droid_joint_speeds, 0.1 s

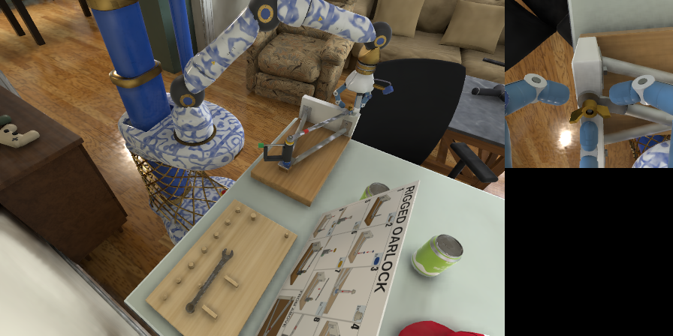R joints -39 41 -15 66 11 75 153, 546 287 884, -1 0 -100, -62 -78 1, 39, tips 0 -28 133, 24 14 133, -24 14 133. Torso joints 395. Base. Camera 605 -555 1407, -32 60 -74, 87 49 2

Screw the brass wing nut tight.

[0.00, -0.04, 0.02, 0.03, -0.03, 0.01, -0.11, 0.72, 0.000, 0.000, 0.000, 0.000, 0.000, 0.000, 0.000, 0.000, 0.000, 0.000, 0.000, 0.000, 0.00]
